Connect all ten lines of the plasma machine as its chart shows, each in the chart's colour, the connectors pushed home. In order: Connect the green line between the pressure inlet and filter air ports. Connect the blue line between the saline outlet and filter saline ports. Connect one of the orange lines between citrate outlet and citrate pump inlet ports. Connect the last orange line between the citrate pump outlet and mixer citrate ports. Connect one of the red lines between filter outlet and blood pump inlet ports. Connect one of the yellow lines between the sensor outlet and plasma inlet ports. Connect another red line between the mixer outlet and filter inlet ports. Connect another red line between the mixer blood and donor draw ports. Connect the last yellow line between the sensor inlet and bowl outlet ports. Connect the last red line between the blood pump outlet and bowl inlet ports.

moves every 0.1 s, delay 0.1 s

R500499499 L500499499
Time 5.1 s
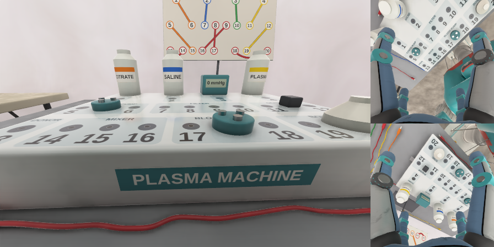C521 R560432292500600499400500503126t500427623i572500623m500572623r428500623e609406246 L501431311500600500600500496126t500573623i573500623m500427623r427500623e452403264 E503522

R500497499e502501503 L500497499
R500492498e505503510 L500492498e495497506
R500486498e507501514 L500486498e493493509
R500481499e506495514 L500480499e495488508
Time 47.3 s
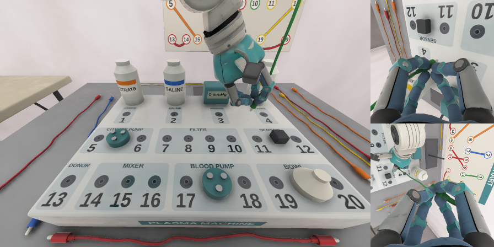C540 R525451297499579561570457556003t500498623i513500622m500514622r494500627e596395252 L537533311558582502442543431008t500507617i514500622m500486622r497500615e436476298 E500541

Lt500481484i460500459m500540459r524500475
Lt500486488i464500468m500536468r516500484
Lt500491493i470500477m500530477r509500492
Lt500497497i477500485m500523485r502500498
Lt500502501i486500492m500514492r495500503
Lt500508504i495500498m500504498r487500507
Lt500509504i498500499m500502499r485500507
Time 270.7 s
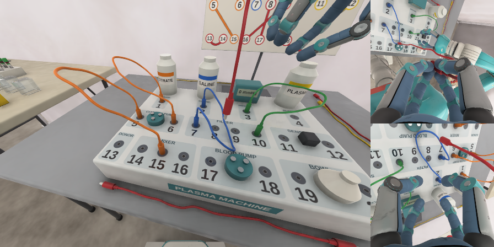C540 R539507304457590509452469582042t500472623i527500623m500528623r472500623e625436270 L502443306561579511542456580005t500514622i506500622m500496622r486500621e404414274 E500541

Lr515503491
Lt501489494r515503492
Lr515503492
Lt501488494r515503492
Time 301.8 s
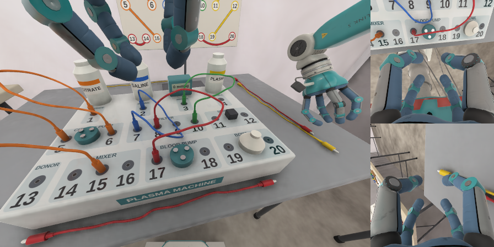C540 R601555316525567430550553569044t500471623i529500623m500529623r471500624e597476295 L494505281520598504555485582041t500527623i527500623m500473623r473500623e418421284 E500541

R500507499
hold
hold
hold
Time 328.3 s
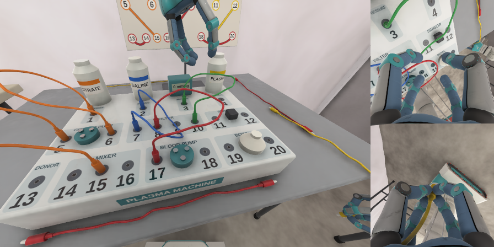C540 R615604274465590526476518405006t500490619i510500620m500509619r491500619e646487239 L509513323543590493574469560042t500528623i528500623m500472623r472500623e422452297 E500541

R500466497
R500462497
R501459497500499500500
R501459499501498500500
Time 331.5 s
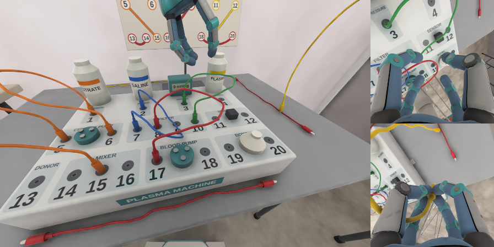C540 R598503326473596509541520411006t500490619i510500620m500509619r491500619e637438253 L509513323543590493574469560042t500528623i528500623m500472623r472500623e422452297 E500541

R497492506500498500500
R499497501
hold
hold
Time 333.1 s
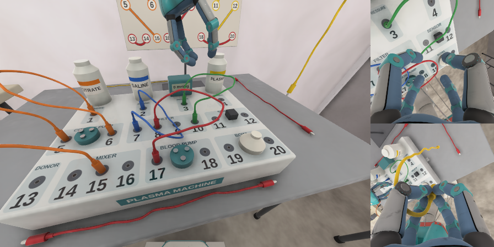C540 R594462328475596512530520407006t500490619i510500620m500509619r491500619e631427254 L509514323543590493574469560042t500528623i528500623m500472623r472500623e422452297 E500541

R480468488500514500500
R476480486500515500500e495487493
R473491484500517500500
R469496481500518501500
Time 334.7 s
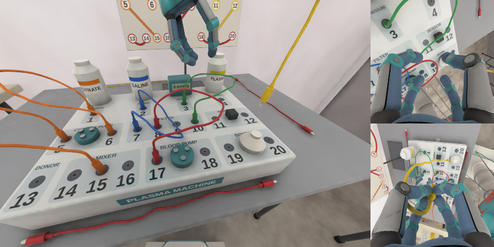C540 R548448302493596527449520416006t500490619i510500620m500509619r491500619e615406251 L510513323543590493574469560042t500528623i528500623m500472623r472500623e422452297 E500541

R494516496 L528498489
R498523498 L527498489
R500527499 L519499491
R499521499 L509500495
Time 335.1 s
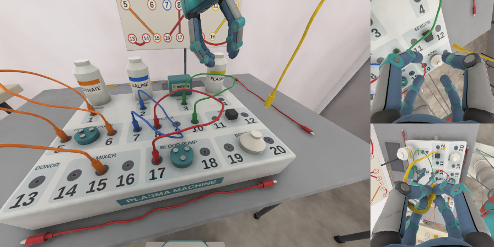C540 R545455300494596527446520418006t500490619i510500620m500509619r491500619e613406253 L520513319543590493574469559042t500528623i528500623m500472623r472500623e430451298 E500541

R499512498 L503499498
R500505499500501500500
R500501499
hold
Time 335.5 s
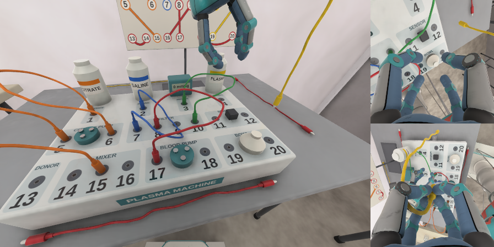C540 R545462300494596527446519418006t500490619i510500620m500509619r491500619e614407254 L522513318543590493574469560042t500528623i528500623m500472623r472500623e433451298 E500541

hold
hold
hold
hold
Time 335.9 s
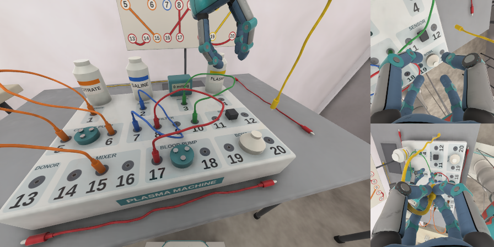C540 R545463300494596527446519418006t500490619i510500620m500509619r491500619e614407255 L522513318543590493574469560042t500528623i528500623m500472623r472500623e433451298 E500541

hold
hold
hold
hold
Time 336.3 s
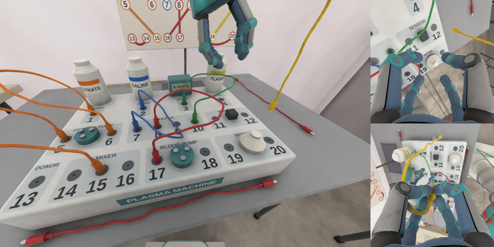C540 R545463300494596527446519418006t500490619i510500620m500509619r491500619e614407255 L522513318543590493574469560042t500528623i528500623m500472623r472500623e433451298 E500541

hold
hold
hold
hold
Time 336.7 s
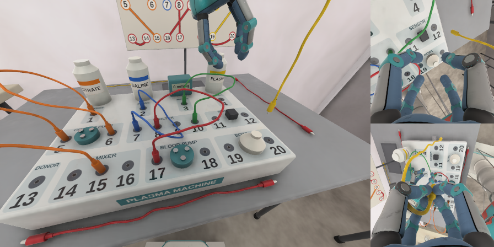C540 R545463300494596527446519418006t500490619i510500620m500509619r491500619e614407255 L522513318543590493574469560042t500528623i528500623m500472623r472500623e433451298 E500541

hold
hold
hold
hold
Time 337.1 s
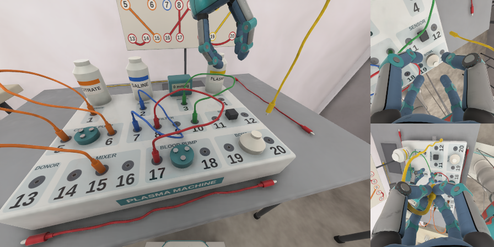C540 R545463300494596527446519418006t500490619i510500620m500509619r491500619e614407255 L522513318543590493574469560042t500528623i528500623m500472623r472500623e433451298 E500541

hold
hold
hold
hold
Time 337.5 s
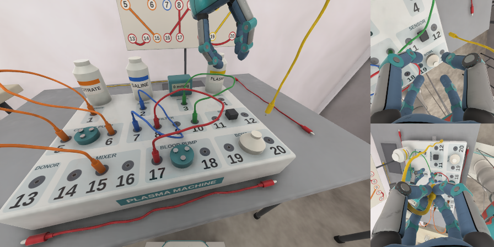C540 R545463300494596527446519418006t500490619i510500620m500509619r491500619e614407255 L522513318543590493574469560042t500528623i528500623m500472623r472500623e433451298 E500541

hold
hold
hold
hold
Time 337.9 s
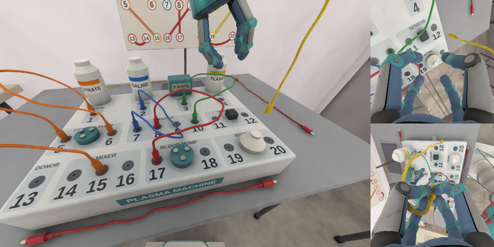C540 R545463300494596527446519418006t500490619i510500620m500509619r491500619e614407255 L522513318543590493574469560042t500528623i528500623m500472623r472500623e433451298 E500541

hold
hold
hold
hold
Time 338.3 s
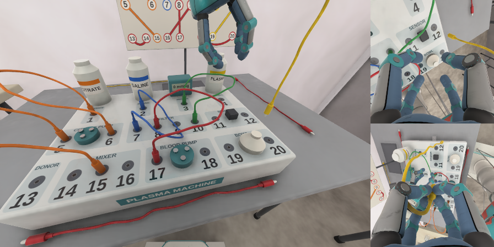C540 R545463300494596527446519418006t500490619i510500620m500509619r491500619e614407255 L522513318543590493574469560042t500528623i528500623m500472623r472500623e433451298 E500541

L506505499500500499500
L514513498500500497500
L522522498501500495500
L528527498501500494500
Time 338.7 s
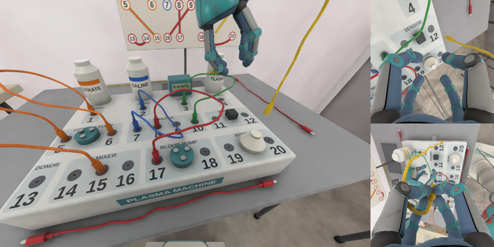C540 R545463300494596527446519418006t500490619i510500620m500509619r491500619e614407255 L527517318546589493573467560042t500528623i528500623m500472623r472500623e435454298 E500541

L531530497501500494500
L532530496501500494500
L530529496501500494500
L528527497501500494500t500496500i497500500m500504500r504500500
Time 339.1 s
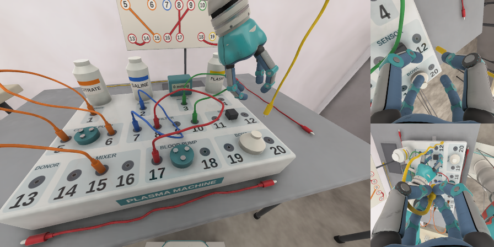C540 R545463300494596527446519418006t500490619i510500620m500509619r491500619e614407255 L540531317554584494570460559042t500528623i528500623m500472623r472500623e444465298 E500541

L523520497501500496500t500490496i486500495m500515495r515500494
L518513497t500497500i498500500m500503500r503500500
L513509497t500494498i491500497m500509497r509500497
L510505498t500485493i479500489m500520489r521500489
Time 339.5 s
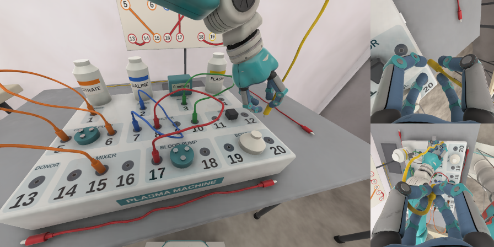C540 R545463300494596527446519418006t500490619i510500620m500509619r491500619e614407255 L550540316557582494568456558029t500522622i521500621m500480621r480500621e453475296 E500541

L506502499t500497499i496500499m500504499r504500499
L504501498t500506503i508500504m500491504r491500504
Lt500512505i515500507m500484507r484500507
Lt500507503i510500504m500490504r489500504
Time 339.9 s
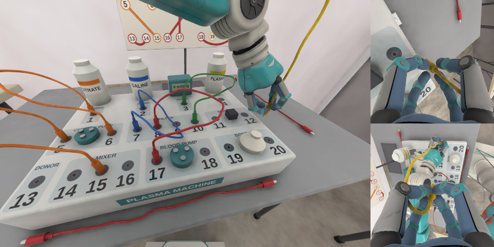C540 R545463300494596527446519418006t500490619i510500620m500509619r491500619e614407255 L553541316557582494568456559023t500519621i517500621m500483621r483500621e457477294 E500541

Lt500502501i504500501r496500501
hold
hold
hold
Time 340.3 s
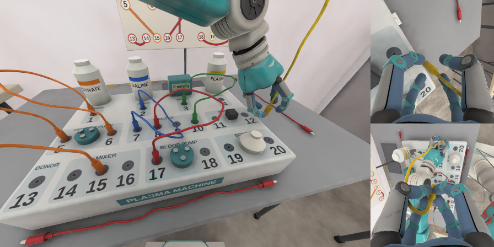C540 R545463300494596527446519418006t500490619i510500620m500509619r491500619e614407255 L552541316557582494568456559034t500524623i524500623m500477623r476500623e457477294 E500541

hold
hold
hold
hold
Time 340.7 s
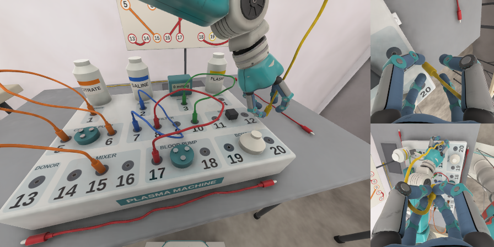C540 R545463300494596527446519418006t500490619i510500620m500509619r491500619e614407255 L552541316557582494568456559033t500523623i524500623m500477623r476500623e457477294 E500541

hold
hold
hold
hold
L499499500t500498500i499500500m500501500r501500500
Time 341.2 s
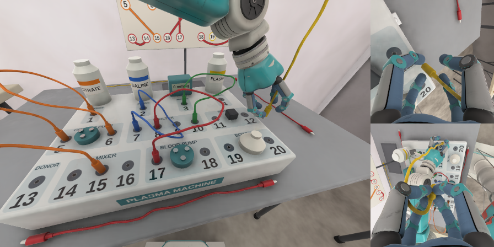C540 R545463300494596527446519418006t500490619i510500620m500509619r491500619e614407255 L552541316557582494568456559033t500523623i524500623m500477623r476500623e457477294 E500541

L498499500t500489496i485500494m500515494r515500494
L497499500t500497500i497500500m500503500r503500500
L496499500t500489495i485500493m500516493r516500493
Lt500503502i504500503m500495503r496500503
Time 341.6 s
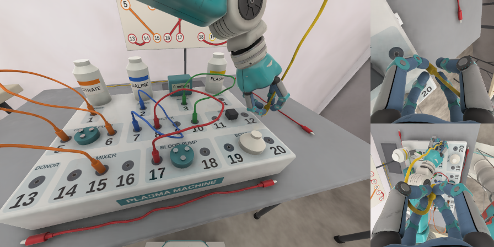C540 R545463300494596527446519418006t500490619i510500620m500509619r491500619e614407255 L551541316557582494568456559020t500517622i516500621m500484621r484500621e456477294 E500541

Lr495500502
Lt500499500i498500500m500503500r503500500
Lt500479488i472500482m500529481r528500481
Lt500498501i498500501m500502501r501500501
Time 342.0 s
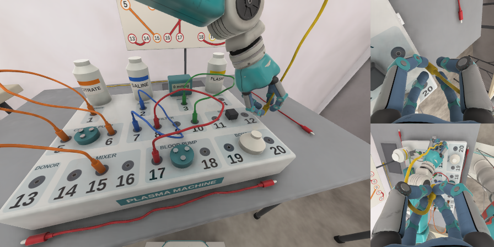C540 R545463300494596527446519418006t500490619i510500620m500509619r491500619e614407255 L551542316557582494568456559017t500516622i515500621m500486622r486500621e456477295 E500541

Lt500501501i500500501m500500501r500500501
Lt500485491i479500485m500520486r521500486
Lt500471476i463500463m500537463r537500463
Lt500470472i462500456m500537456r538500456
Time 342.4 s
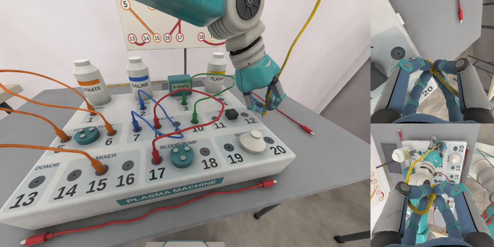C540 R545463300494596527446519418006t500490619i510500620m500509619r491500619e614407255 L551542316557582494568456559007t500512621i510500620m500492620r491500620e456477295 E500541

Lt500471474i463500459m500535459r537500458
hold
Lt500472474i463500457m500534460r538500455
Lr539500453
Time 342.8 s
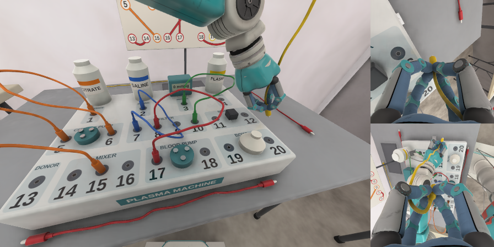C540 R545463300494596527446519418006t500490619i510500620m500509619r491500619e614407255 L551541316557582494568456559000t500509619i508500619m500496617r491500620e456477295 E500541

hold
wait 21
Lt500473475i464500459m500533461r538500455
Lt500483487i474500477m500523479r528500474
Lt500502500i498500498m500499499r504500496
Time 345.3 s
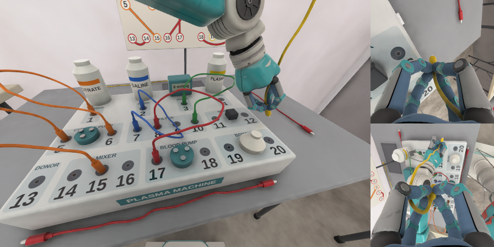C540 R545463300494596527446519418006t500490619i510500620m500509619r491500619e614407255 L551542316557582494568456559000t500509619i508500619m500496618r491500620e456477295 E500541

Lt500514504i514500504m500482505r487500503
Lt500515504i517500504m500479506r484500503
Lt500513504m500480506r483500504
Lt500505501i507500502m500492502r492500502
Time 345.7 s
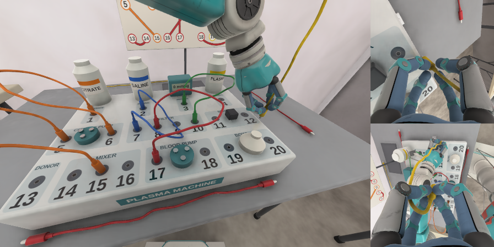C540 R545463300494596527446519418006t500490619i510500620m500509619r491500619e614407255 L551542316557582494568456559022t500519622i516500621m500484621r483500622e456477295 E500541

Lt500500501r498500501
L498497499t500503500i504500500m500497500r497500500
L494492500i504500500r497500500
L487486502
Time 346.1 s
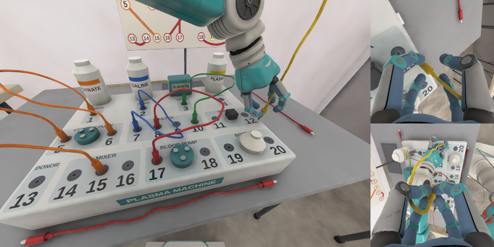C540 R545463300494596527446519418006t500490619i510500620m500509619r491500619e614407255 L551541316557582494568456559036t500525624i524500623m500475623r475500623e455476295 E500541

L477477502500500502500
L470469502500500504500
L466465502499500506500
L465464501499500507500
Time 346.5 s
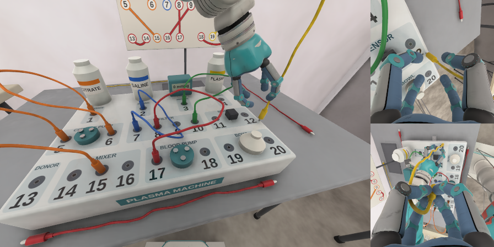C540 R545463300494596527446519418006t500490619i510500620m500509619r491500619e614407254 L542532317555583495569458559042t500528623i527500623m500473623r473500623e446468298 E500541

L466464502499500507500e477468501
L469467502499500507500e481471499
L476474501499500505500e485478498
L485483500499500503500e490487498
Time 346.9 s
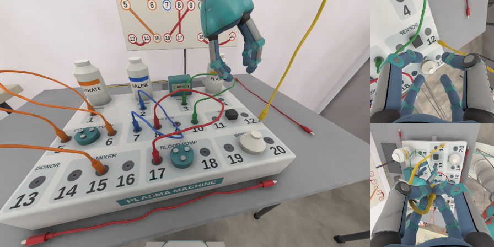C540 R545463300494596527446519418006t500490619i510500620m500509619r491500619e614407255 L527518318546589494573466559042t500528623i527500623m500473623r473500623e435454298 E500541

Re499498497 L493492499e496496499
L498496499
hold
hold
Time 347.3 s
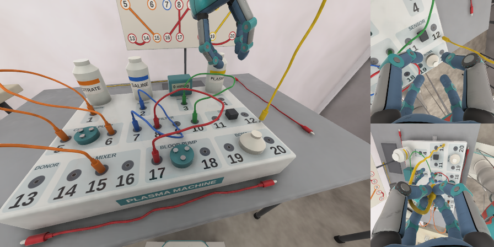C540 R545462300494596527446519418006t500490619i510500620m500509619r491500619e614407254 L522513318544590493574469560042t500528623i527500623m500473623r473500623e432451298 E500541

L506507499500500499500
L512515497501500498500
L519524495501500496500
L525530495501500494500
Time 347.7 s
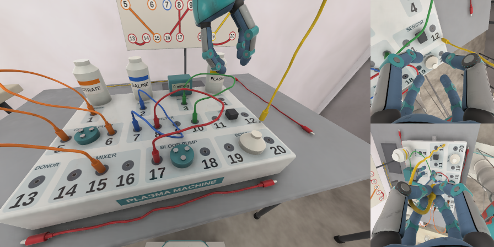C540 R545462300494596527446519418006t500490619i510500620m500509619r491500619e614407254 L525517318545589493574467559042t500528623i527500623m500473623r473500623e434453298 E500541

L527534494501501494500
L527534494501500494500
L527533494501500494500
L525530494502500495500t500497500i497500500m500503500r503500500
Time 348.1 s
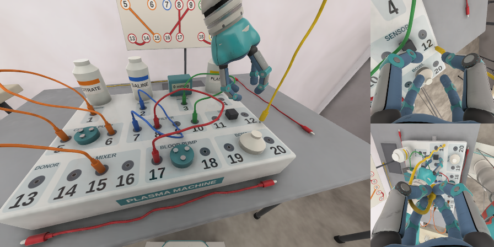C540 R545462300494596527446519418006t500490619i510500620m500509619r491500619e614407254 L537531316553585494571460559042t500528623i527500623m500473623r473500623e442465298 E500541

L521523495501500496500t500489496i486500495m500515495r515500495
L517515496t500496500i497500500m500504500r504500500
L513509497t500493497i490500496m500511496r511500496
L510505497t500503502i503500502m500496502r496500502
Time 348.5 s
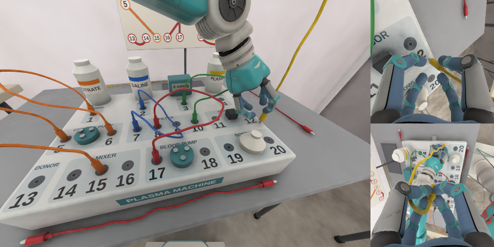C540 R545462300494596527446519418006t500490619i510500620m500509619r491500619e614407254 L546542314557582495568456558027t500521622i520500621m500481621r481500621e451475296 E500541

L507503498i503500502
L504501499
hold
hold
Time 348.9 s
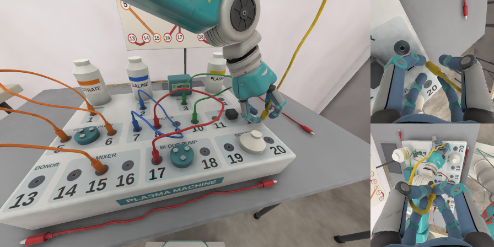C540 R545462300494596527446519418006t500490619i510500620m500509619r491500619e614407254 L550544314557582495568456558032t500523623i522500623m500478623r478500623e454477295 E500541

hold
L500499499
hold
hold
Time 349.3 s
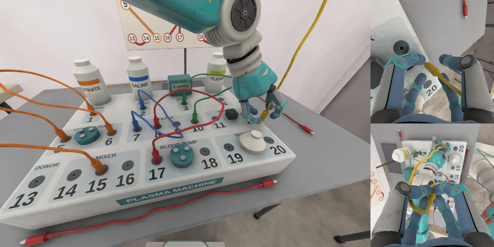C540 R545462300494596527446519418006t500490619i510500620m500509619r491500619e614407254 L550544314557582495568456558033t500523623i523500623m500477623r477500623e454477295 E500541

Lt500495500i496500500m500504500r504500500
Lt500494500i495500500m500505500r505500500
Lt500494500i495500500m500505500r505500500
Lt500494500i494500500m500506500r506500500
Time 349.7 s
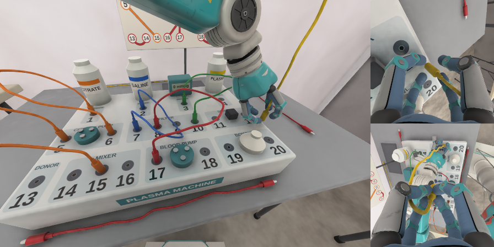C540 R545462300494596527446519418006t500490619i510500620m500509619r491500619e614407254 L550545314557582495568456558027t500520624i520500623m500480623r480500623e454477295 E500541

Li494500500m500506500r506500500
Lt500494497i492500496m500508496r508500496
Lt500483490i476500485m500524485r524500485
Lt500499500i499500500m500501500r501500500
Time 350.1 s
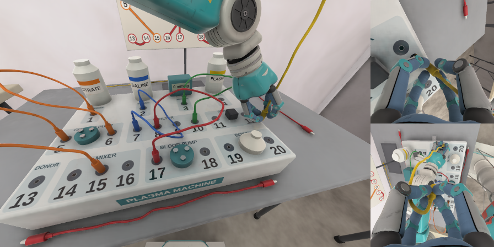C540 R545462300494596527446519418006t500490619i510500620m500509619r491500619e614407254 L550545314557582495568456558014t500514623i514500623m500486623r486500623e454477295 E500541

Lt500497499i495500498m500505498r504500499
Lt500488494i483500490m500517490r517500491
Lt500479486i471500479m500529479r528500479
Lt500484489i476500484m500524484r523500484
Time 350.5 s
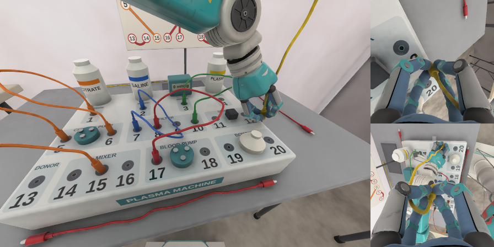C540 R545462300494596527446519418006t500490619i510500620m500509619r491500619e614407254 L550545314557582495568456558009t500511622i511500622m500489622r489500622e454477295 E500541

Lt500482487i474500481m500526481r525500481
Lt500473476i463500463m500537463r537500463
Lt500468469i460500452m500540452r540500452
hold
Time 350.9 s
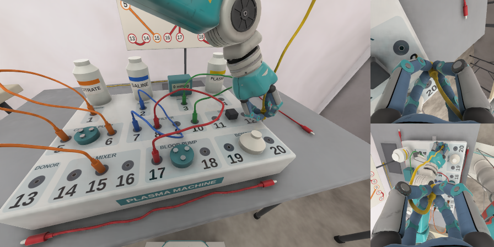C540 R545462300494596527446519418006t500490619i510500620m500509619r491500619e614407254 L550545314557582495568456558007t500510621i510500621m500490621r490500621e454477295 E500541

Li460500452m500540452
hold
hold
R500505502 L500491500
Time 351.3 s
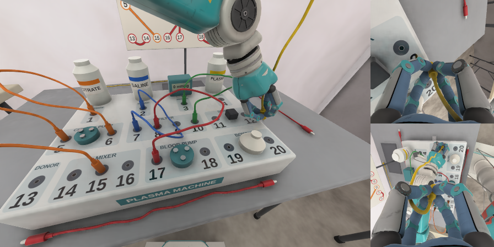C540 R545462300494596527446519418006t500490619i510500620m500509619r491500619e614407254 L550545314557582495568456558006t500509621i510500621m500490621r491500620e454477295 E500541

R500513506 L499483500
R500522511 L495478501501500502500
R499527514 L488478501501500505500
R499524512 L475485504501500510500
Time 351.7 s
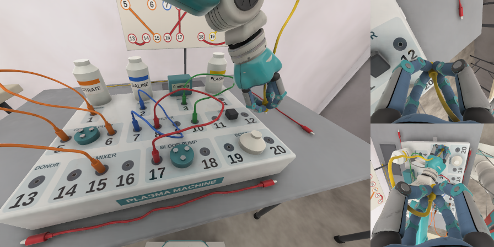C540 R545470304494596527446519418006t500490619i510500620m500509619r491500619e613408257 L548538314555583496569457558006t500509621i510500621m500490621r491500620e453472296 E500541

R499517508 L463493505501500515500
R500508503 L458497506501500517500
L459499507501500517500
L465504506501500514500
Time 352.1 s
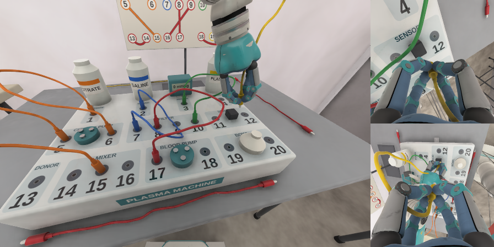C540 R544477307494596527446519418006t500490619i510500620m500509619r491500619e612410261 L532535317536593497577472558006t500509621i510500621m500490621r491500620e448462297 E500541

L474510503501500511500
L486513501501500507500
L496514500
L500509499
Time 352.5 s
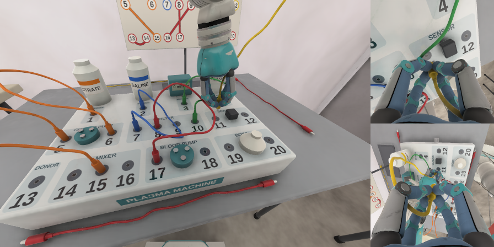C540 R544477307494596527446519418006t500490619i510500620m500509619r491500619e612410261 L522540318523597498580482557006t500509621i510500621m500490621r491500620e447460298 E500541

L500502499
hold
L500499499
hold
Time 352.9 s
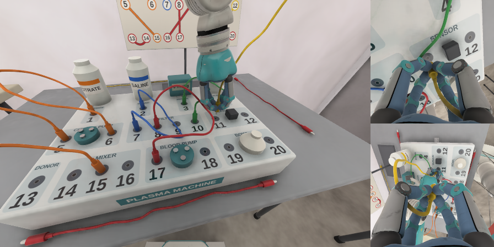C540 R544476307494596527446519418006t500490619i510500620m500509619r491500619e612410261 L522542318523597498580482557006t500509621i510500621m500490621r491500620e447461298 E500541

hold
hold
L501503499499500502500
L502507499498500504500
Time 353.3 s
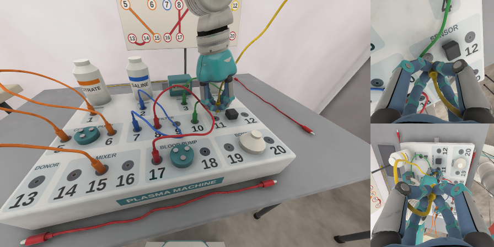C540 R544476307494596527446519418006t500490619i510500620m500509619r491500619e612410261 L522542318522597498580483558006t500509621i510500621m500490621r491500620e447461298 E500541

L501508499
L500507499500500501500
L500506499
L500505499
